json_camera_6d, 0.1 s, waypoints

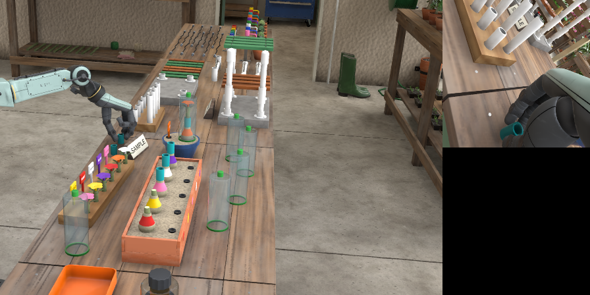R -352 -43 2159, 11 97 24, 84 -22 50, 15, tips 19 37 149, 31 70 150, 8 73 150, -14 49 80. Base. Camera 817, 5 -93 -37
{"arm": {"position": [-0.352, -0.043, 2.159], "rotation": [-0.538, -0.144, 0.830, 0.836, -0.216, 0.504], "gripper": 0.015, "thumb": [0.019, 0.037, 0.149], "index": [0.031, 0.070, 0.150], "middle": [0.008, 0.073, 0.150], "ring": [-0.014, 0.049, 0.080]}, "base": [0.000, 0.000, 0.000]}

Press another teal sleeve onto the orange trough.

{"arm": {"position": [-0.351, -0.056, 2.150], "rotation": [-0.531, -0.146, 0.835, 0.841, -0.214, 0.497], "gripper": 0.000, "thumb": [0.020, 0.051, 0.145], "index": [0.030, 0.067, 0.148], "middle": [0.007, 0.066, 0.147], "ring": [-0.014, 0.049, 0.077]}, "base": [0.000, 0.000, -0.001]}
